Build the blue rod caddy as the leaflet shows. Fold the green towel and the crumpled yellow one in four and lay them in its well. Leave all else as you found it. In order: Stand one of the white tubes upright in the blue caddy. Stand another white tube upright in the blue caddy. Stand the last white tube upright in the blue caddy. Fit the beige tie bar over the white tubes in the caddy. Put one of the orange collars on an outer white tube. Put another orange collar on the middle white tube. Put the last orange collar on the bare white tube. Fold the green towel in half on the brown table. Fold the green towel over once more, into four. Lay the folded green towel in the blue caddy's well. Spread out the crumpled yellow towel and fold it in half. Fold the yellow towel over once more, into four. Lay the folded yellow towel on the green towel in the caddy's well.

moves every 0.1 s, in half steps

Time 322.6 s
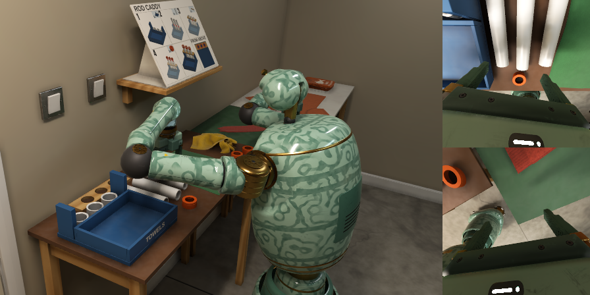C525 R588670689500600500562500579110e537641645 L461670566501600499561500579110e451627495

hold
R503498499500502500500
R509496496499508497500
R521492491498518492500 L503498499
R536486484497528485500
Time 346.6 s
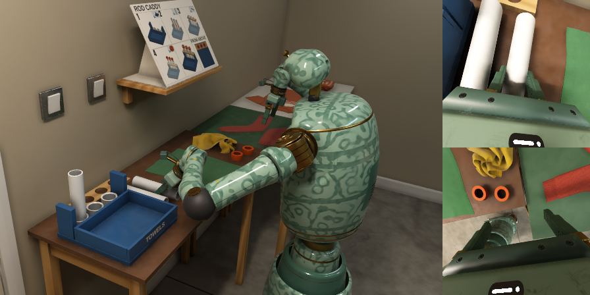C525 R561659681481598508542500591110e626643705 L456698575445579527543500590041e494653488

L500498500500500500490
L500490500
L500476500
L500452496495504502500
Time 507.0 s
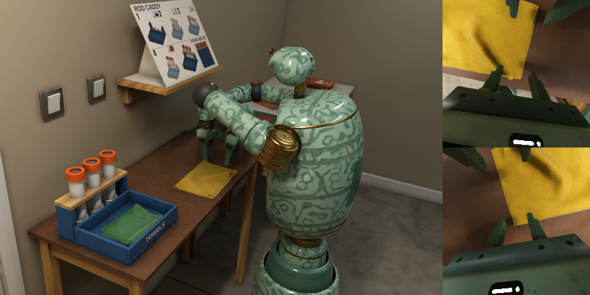C525 R496691640508599492458496409045e546631692 L520691628485599501542506591054e492602575

R501500498500500500500
L501498498500500500500
hold
hold
R504510497499502502500 L499512502
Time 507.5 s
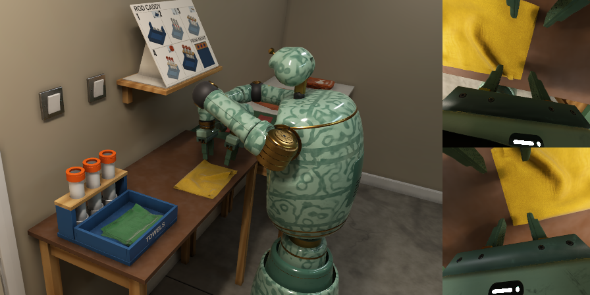C525 R496691640508599492458496409045e546631692 L520691628485599501541506591054e492602575

R506524494499504502500 L495528502
R507536492497504501500 L495540502
R507540492497504501500 L495546502
R505530496 L497536501
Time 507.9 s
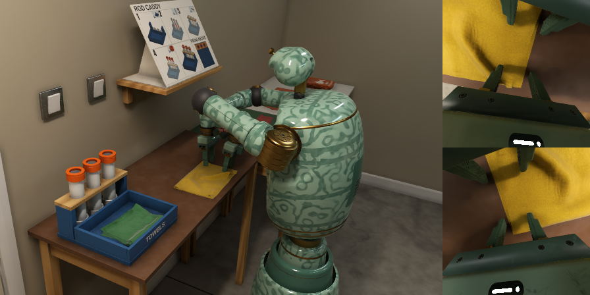C525 R497699639507599490456494411045e547636692 L518700629485599501541506591054e492608576

R504516497 L500520500
L501510498
hold
hold
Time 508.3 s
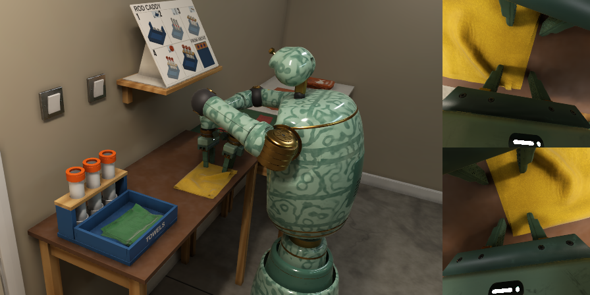C525 R497700639506599491456494411045e547637692 L518700629485599502541504591054e491609576

R500508496498500499489 L498510495497500501488
R498510495498500499478 L498510492497500501474
R495510488497500501500 L495510488
R494508485497500501490 L493510484497500501490
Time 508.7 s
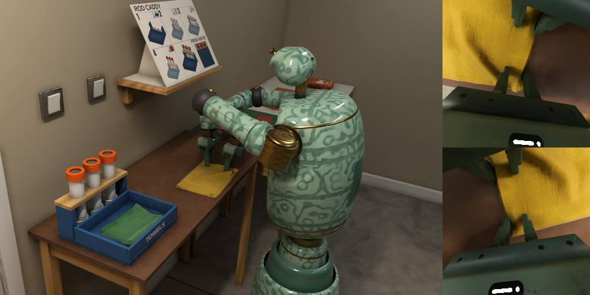C525 R497700639506599491455495411015e547637692 L518701628485599502542505591019e491609576

R494508483497498501490 L493510484497500501490
R497508489497500501493 L493510487497500501491
R498508492498500499493 L493510487497500501491
R496508491498500499492 L493510487500500500495
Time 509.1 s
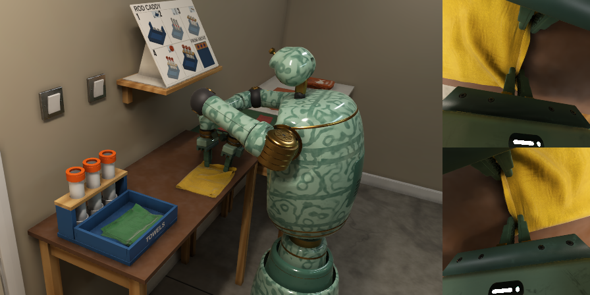C525 R496700636506599490455494411009e546637690 L517700626485599501541506591004e490608575

R496508491 L495510488
R498508492 L495510488
R498506495 L496508491
R498502495 L497504494
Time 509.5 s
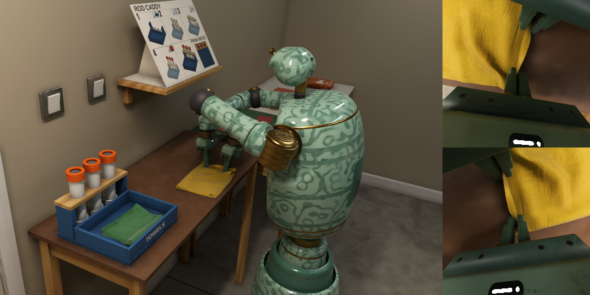C525 R496700635506599490455494411009e545638690 L517700625485599501541505591004e489608573

R497488496 L497490494
R497472496 L497474494
R498452495 L498452495
R499444493 L502444492
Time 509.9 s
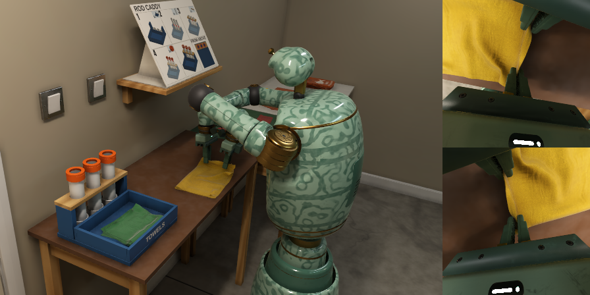C525 R495693634506599490455494411008e544634690 L516693623485599501541505591003e489604571

R498448495 L501448494
R499462497500498500495 L500462496
R498480499 L499480497
hold
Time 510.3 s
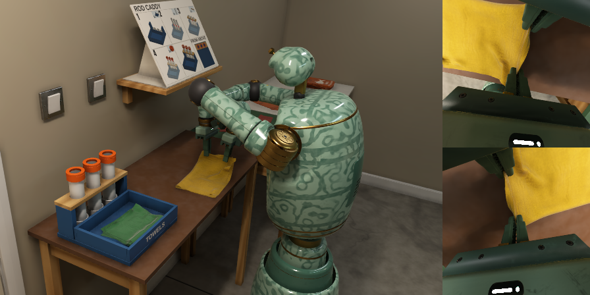C525 R495686634506599490456493410004e544630689 L516687623485599501541505591003e489598569

hold
hold
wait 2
R493498496506502506500 L500496496503500506500
R486496492511500513500 L497492489510500515500
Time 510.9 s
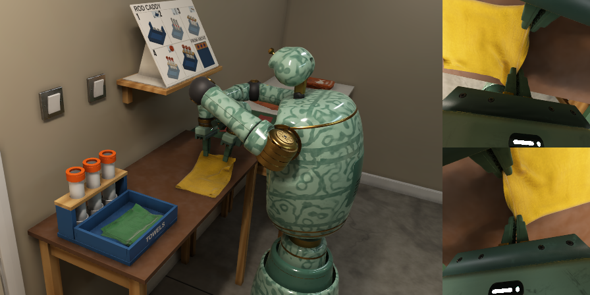C525 R494686633504600492456495411004e543629689 L515686622481598503541505591003e490597569

R475488484519500524500 L493484476517500523500
R465482476524500531500 L491476466521498528500
R461474467524498531500 L490468456520498527500e520450481
R461470458520498527500 L490466447515498522500
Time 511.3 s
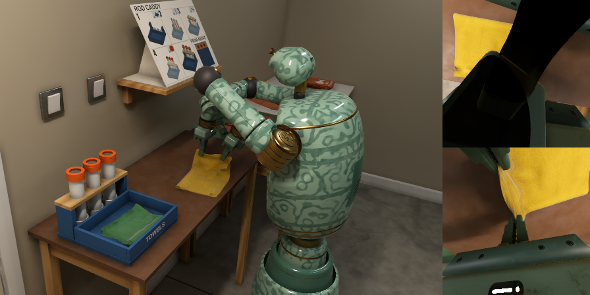C525 R488681626486599507457500410004e538625683 L511681615461591516540500592003e493587565

R462474449513498518500 L487472440508496514500
R463484443508496511500 L486484435503496504500
R464504441503496504500 L484504434498496495500
R466522442497498496500 L485522437495496488500
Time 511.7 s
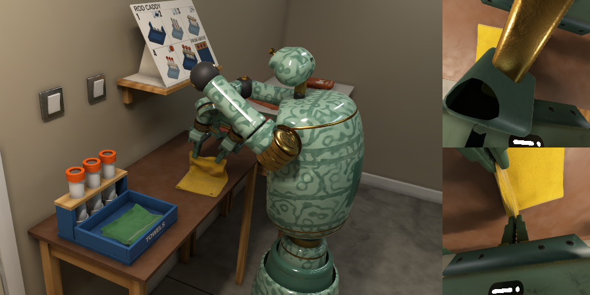C525 R482680613483598510460502408004e530622671 L506680603458589518537499593003e491582556

R468538446494498490500 L485536439492496482500
R473546449493496487500 L487546445491496479500
R476550448493496484500 L486550447490496476500
R481548446492496482500 L486550447488498475500
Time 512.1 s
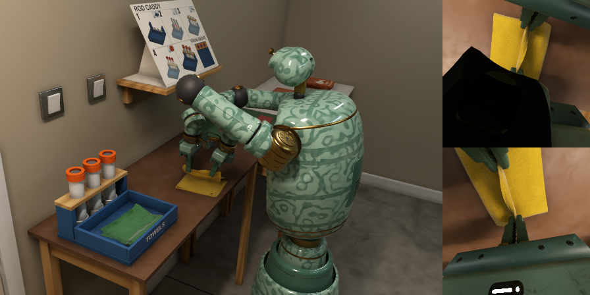C525 R478690602496600504462502407004e524628658 L501689592471595512534499594003e481589545

R489542446490498481500 L485546448488498475500
R494534449490498481500 L485542453490496476500
R497524460492498486500 L490532465492496482500
R501514473496498491522 L492520477494498490523
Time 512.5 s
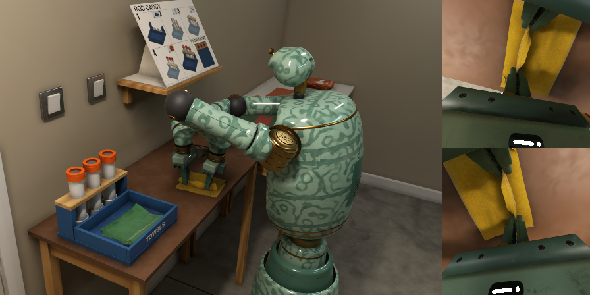C525 R476697592508600498464501407006e522634646 L499697583485599505533500595006e475598533

R501506485 L495508488496500495500
R499502490498500499510 L498500492498500499508
R497496489497500501500 L497496489498500499500
R496488486497500501509 L494490485497500501509
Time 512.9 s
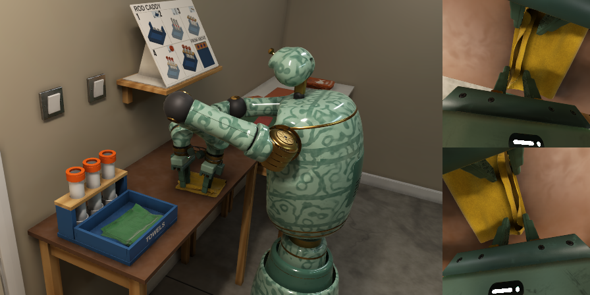C525 R476697589510599497464500407037e522635642 L497698581487599503533501595038e475598530

R495476484496500503500 L495474484496500503500
R496464486495500502506 L499460486496500500505
R507462508495502497500 L511460506496502495500
R517468532497502494503 L523466529496504491503
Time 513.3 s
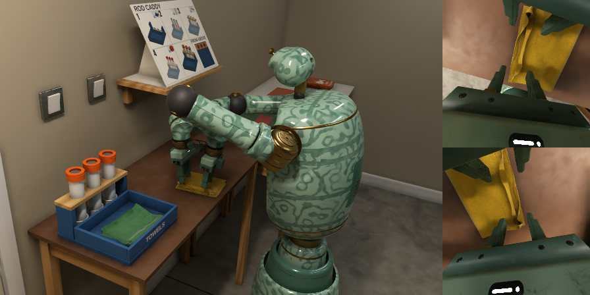C525 R476690589510599493463498407047e521632643 L498690580488599501534503594046e477593528

R528482557496504491500 L538480551493506487500
R536492572497504489500 L547494564495508484500e502514563
R538498576497504489500 L549500568496508482500
R538498569497504489500 L546500562496506482500
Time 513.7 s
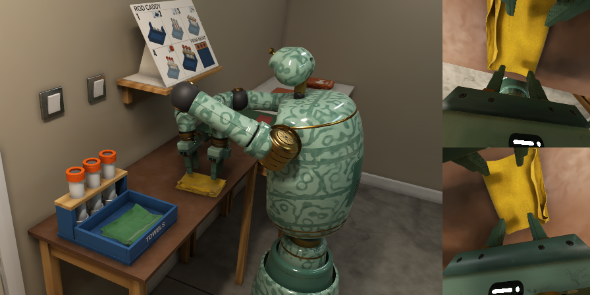C525 R484688604517598490460498408046e525631658 L508688594500600497539503592046e478594540

R528498552497504489500 L536500547498504487500
R517498535 L523500529499504493500
R510500515500500496500 L511500513500502496500
hold
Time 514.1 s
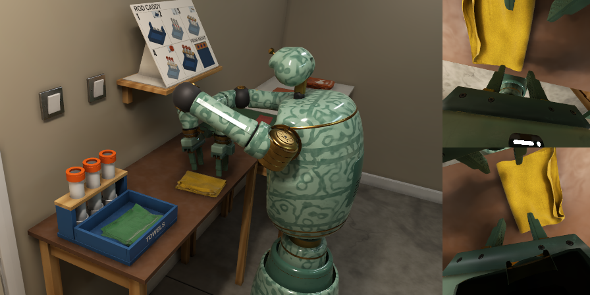C525 R487688610522597489459498409046e528631666 L512689599506600496541502591046e479596547

hold
hold
hold
R496508500500496500500 L500508500500496500500
R490520497500492500500 L500520500500492500500
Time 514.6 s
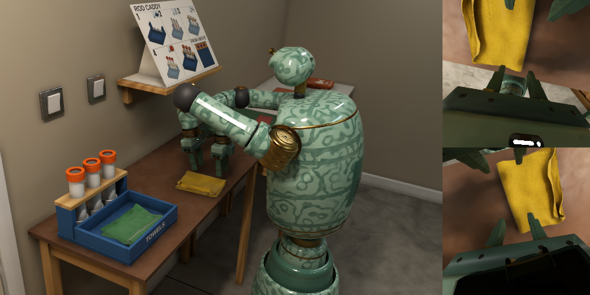C525 R486689611522597489460499408046e527631665 L512689599506600496540501592046e479597547

R488534493500488500500 L502534501500488500500
R484542491499486502500 L502544501500486500500
R488540493499490502500 L502542501500488500500
R493532496500494500500 L502534501
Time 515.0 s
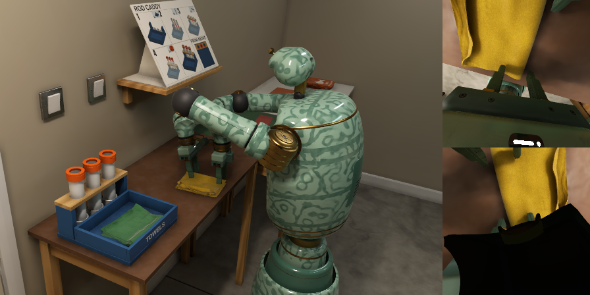C525 R483697609523597491468498405046e526635661 L512698600507600496531502595046e478602550

R496520498 L500524500502498501500
R498510499 L500514500
R500508500
hold
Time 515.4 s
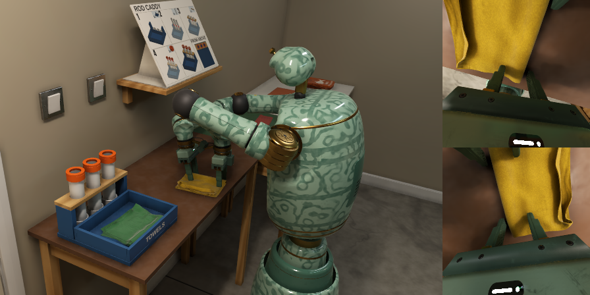C525 R483699609523597491469498405046e526636659 L512700600505600496531502595046e478603552

hold
R499508497502500501489 L499508497501500498489
R498508495502500501477 L498508495501500498477
R499508493 L498508495
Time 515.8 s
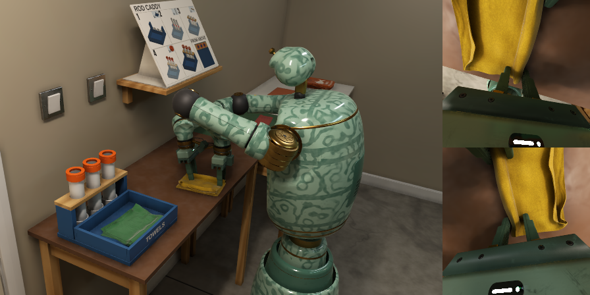C525 R483699608522597491470498405024e525636659 L512700599505600496531503595024e478603551

R499508497501500498490 L498508495501500498490
R500508496501500498490 L498508492501500498490
R500508496503500499493 L498510495501500498493
R498508495502500501493 L498508492501500498493
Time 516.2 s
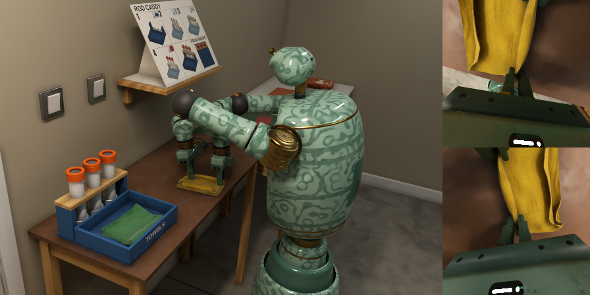C525 R483699607522597491470498405011e525636658 L512700598506600496530502595010e477603550

R497508494500500500495 L499508490500500500495
R497508494 L497508489500500500500
R497508494 L497508489
R498506495
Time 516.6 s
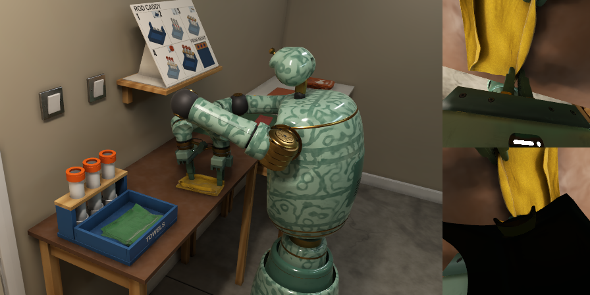C525 R482699606523597491470498405006e525636656 L511700597505600497530501595008e477602549

R497504496 L499504493
R498494495502500501490 L499494490
R498484492 L498484487
R497472489 L500472488
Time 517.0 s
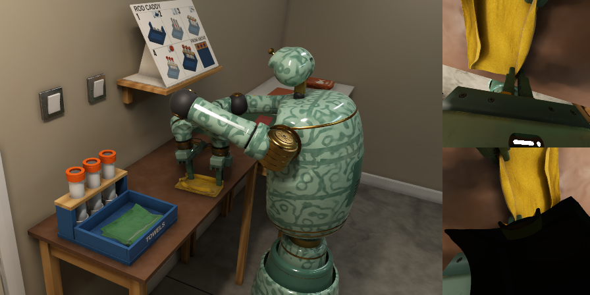C525 R482698605523597492470499405004e524635656 L510699595506600496530502595008e477601547

R497468489 L500468488
R499478493 L499478493
R499492497
hold
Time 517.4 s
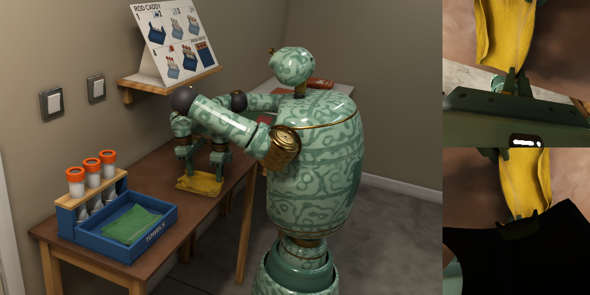C525 R481693603522597492470499405004e524632654 L510694594506600496530502595008e477598544

hold
hold
R503492499501508503500e503506511 L499490493501508503500
R506482501502520505500 L494480485502518505500
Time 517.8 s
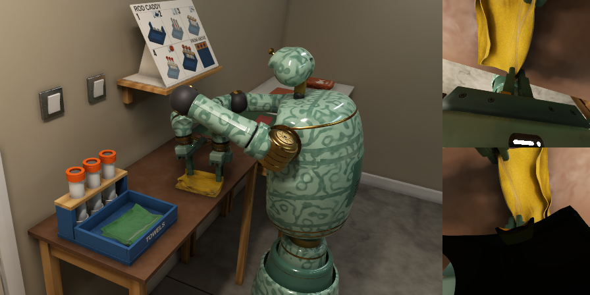C525 R481692603521597491466498406004e524633655 L510693593504600497534502594008e477597544

R512466502503534511500 L487464477503534511500
R517454502505546516500 L482452470505546516500
R521452503503554515500 L480448466502554517500
R525454505500558512500 L479450468499558515500
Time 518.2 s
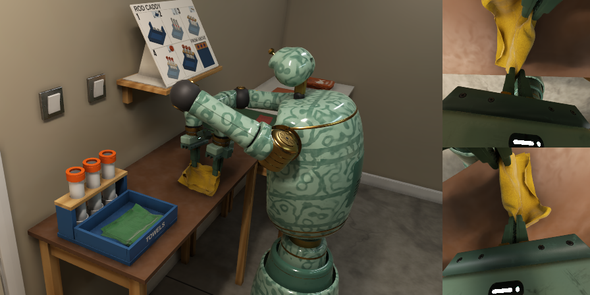C525 R485683604505599488435494424004e527631665 L506683587493600500565504576008e478591534

R527456506498558508500 L477454471494560511500
R527458506497560505500 L478458474492560510500
R527458506495560504500 L478460474492560510500
R527458506494560506500e518510526 L479460475491560509500
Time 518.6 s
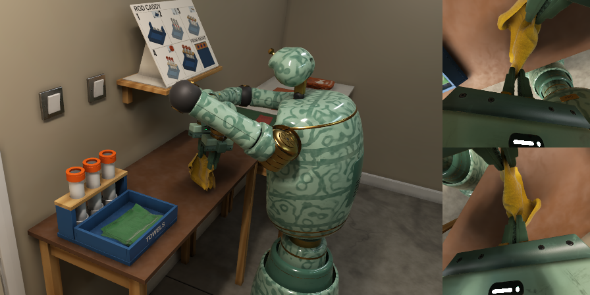C525 R491673605493599485409488459004e531631673 L501674581486599501591512540008e479588523

R527458501493560508500 L477456476491560509500
R528456495493560508500 L477454476490558510500
R532452488492560510500 L474452477492558511500
R533448482493560512500 L473450478491560513500
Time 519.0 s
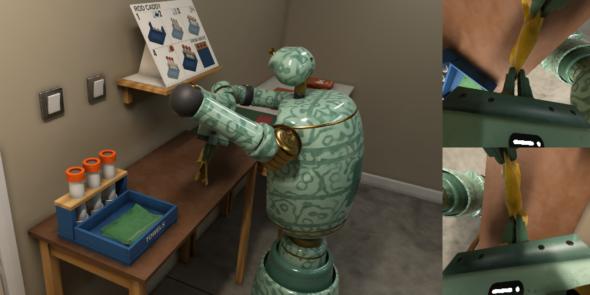C525 R497663604478596485402479504004e533632677 L495663576480598502598520496008e481586512

R531450481492558510500 L475452479491558513500e509506455
R530454482492552510500 L476454482491552513500e507508458
R523466487494540506500 L480464487492540510500
R516478493497526505500 L489476492494526506500
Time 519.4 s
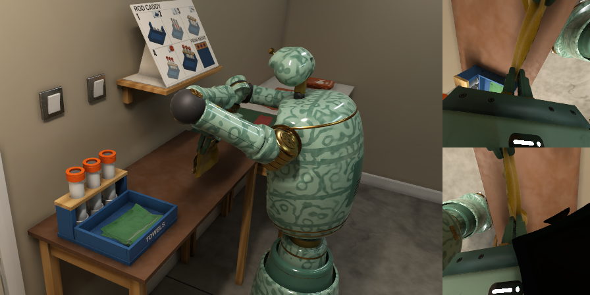C525 R502654600467594488411474538004e531628674 L490655573474596506589527462008e483588503

R507490499499514502500 L494490494496512503500
hold
R503502504
hold
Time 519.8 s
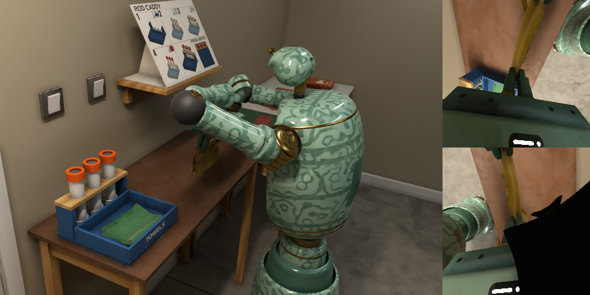C525 R503653599466593489413473541004e531627673 L490654573473596506587527459008e483588501

hold
B500503500
B501510500
B503519500
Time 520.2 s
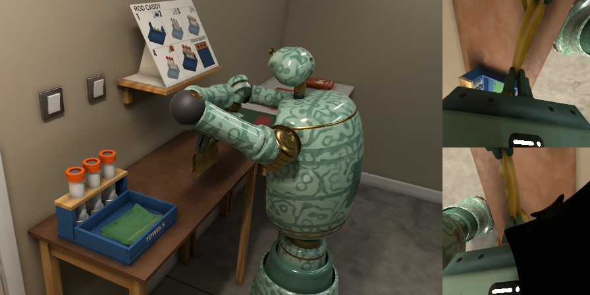C525 R502653597465593489413473541004e530627671 L489654571473596506587527459008e482588500

B504528500
B505536500
B506544500
B506550500
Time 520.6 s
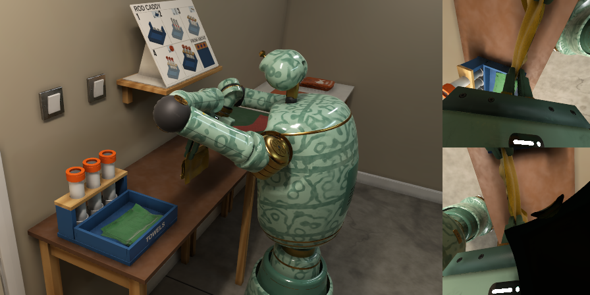C525 R492653583465593489413473541004e522627658 L480654556473596506587527459008e474588487

B507555499
B508558499
B508561500
B508563500
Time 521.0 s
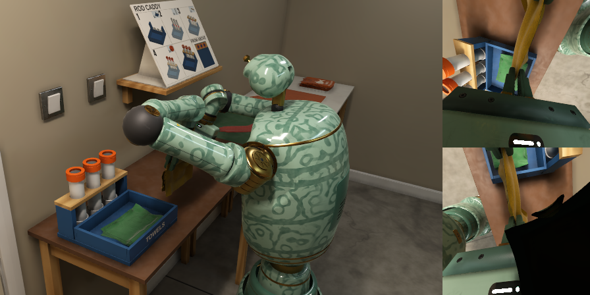C525 R478653561466593489413473541004e508627637 L465654534473596506587527459008e460588466

B508563500
B508561500
B508559500
B507555500
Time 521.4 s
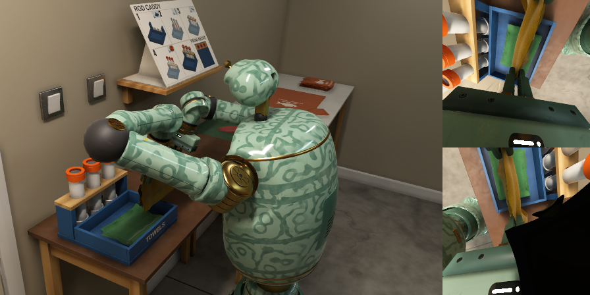C525 R464653538466593489413473541004e494627614 L451654512473596506587527459008e446588443

B506550500
B505543500
B505536500
B504528500
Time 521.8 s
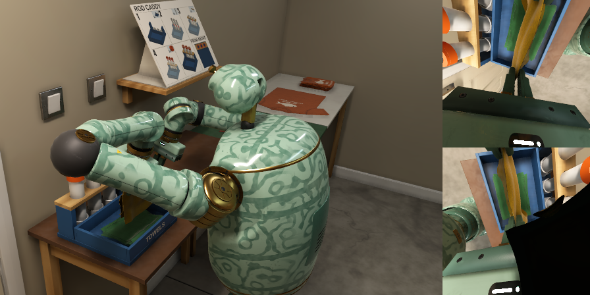C525 R454653523466593489413473541004e483627598 L441654496473596506587527459008e435588426

B503519500
B501510500
hold
hold
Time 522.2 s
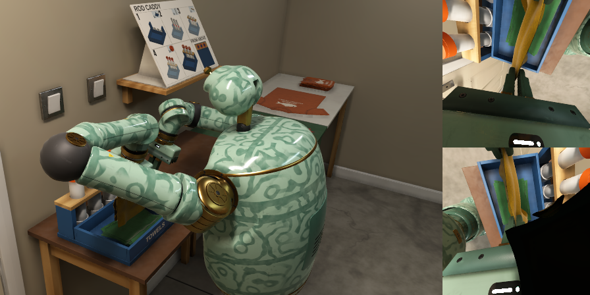C525 R452653520465593489413473541004e480627593 L440654493473596506587527459008e432588422

hold
hold
hold
hold
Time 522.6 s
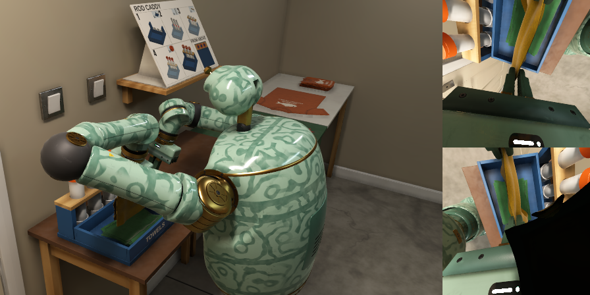C525 R452653520466593489413473541004e481627593 L440654493473596506587527459008e432588422

hold
R500500500500500500500 L500498500500500500500
hold
R502500501 L501500498
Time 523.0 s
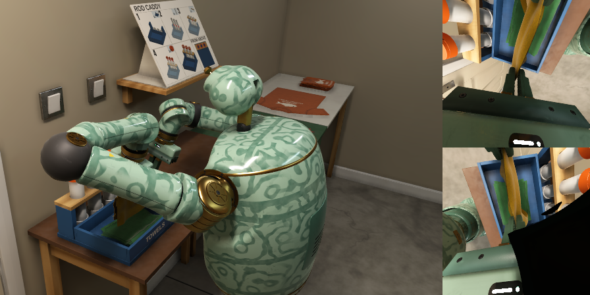C525 R452653520465593488413473542004e481627593 L439653493473596506587527458008e432588422

hold
hold
hold
hold
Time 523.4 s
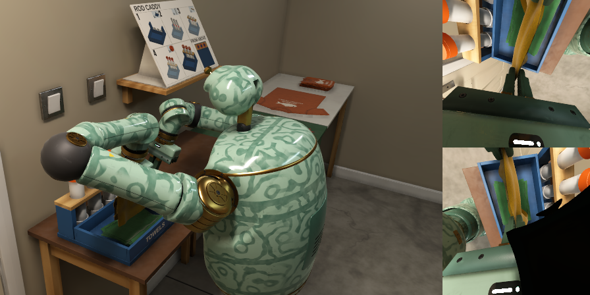C525 R452653520465593488413473542004e480627593 L440653493473596506587527458008e433588422

hold
hold
hold
hold
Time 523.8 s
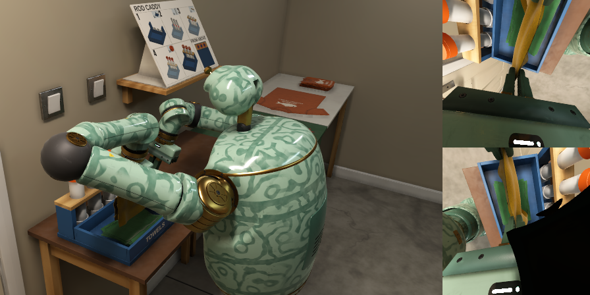C525 R452653520465593488413473542004e480627593 L440653493473596506587527458008e433588422

hold
hold
hold
hold
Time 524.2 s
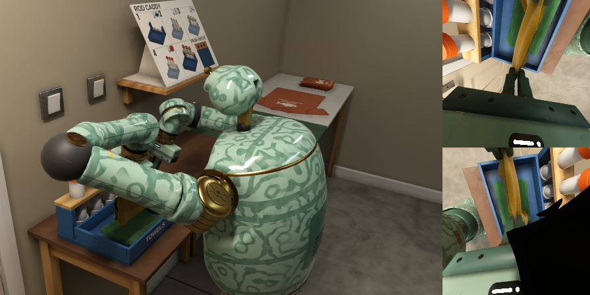C525 R452653520465593488413473542004e480627593 L440653493473596506587527458008e433588422

hold
hold
hold
R495506509 L494508506
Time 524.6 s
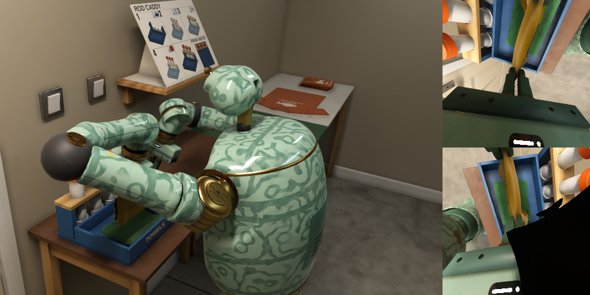C525 R452653520465593488413472542004e480627593 L439654493473596506587527458008e433588422

R486514517502500501500 L484516512501498503500
R473528528505500503500 L471528523502498505500
R462536536506498506500 L460538531502498508500
R457542540504500505500 L455544532502498508500
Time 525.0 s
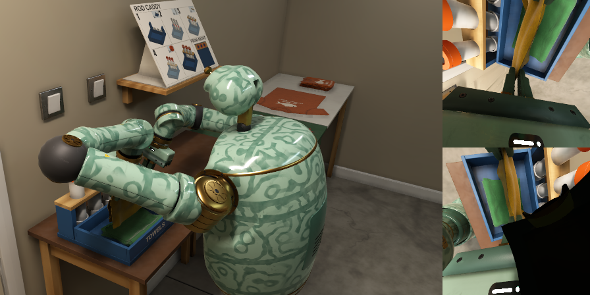C525 R445659525462592490414469541004e483630597 L433660499470595507586530459008e429592426

R461548538505500503500 L458548531501498507500
R468552530 L465552522
R480552521 L475552512501498503500
R498550508501500498500 L496550500500498500500
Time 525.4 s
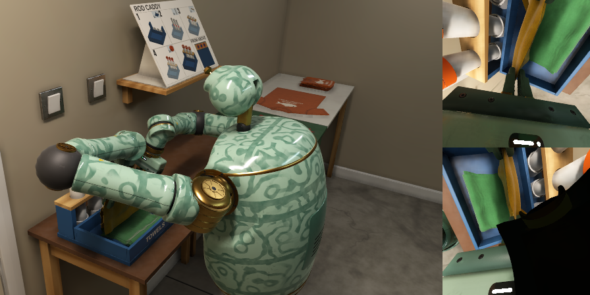C525 R439670530461592491414467540004e486637600 L426671503468594508586532460008e425599431

R518548496500500496500 L516548491498498499500
R535546490499500493500 L533546482496500495500
R544546486499500490500 L542546477495500493500
R545546484497500489500 L543548476494498490500
